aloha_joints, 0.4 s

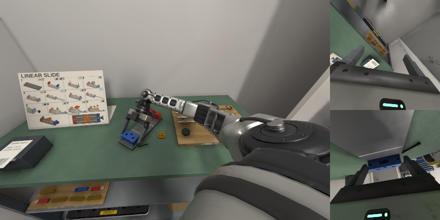R joints 52 42 -50 72 -73 88 94, 476 -183 32, -20 70 -69, -96 -28 0, 100. L joints -35 134 53 96 125 -94 39, 420 262 301, 0 0 -100, 0 100 0, 110. Torso joints 436. Base. Head -43 36. Camera 104 -60 445, 59 -55 -59, -68 -73 0
[-0.618, 2.331, 0.925, 1.672, 2.179, -1.636, 0.672, 1.00, 0.908, 0.730, -0.881, 1.254, -1.279, 1.544, 1.639, 0.91, 0.436, 0.000, 0.000, 0.000, -0.749, 0.628]

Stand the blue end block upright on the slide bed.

[-0.618, 2.331, 0.925, 1.672, 2.180, -1.636, 0.672, 1.00, 0.908, 0.729, -0.882, 1.252, -1.279, 1.546, 1.639, 0.63, 0.436, 0.000, 0.000, 0.000, -0.749, 0.628]
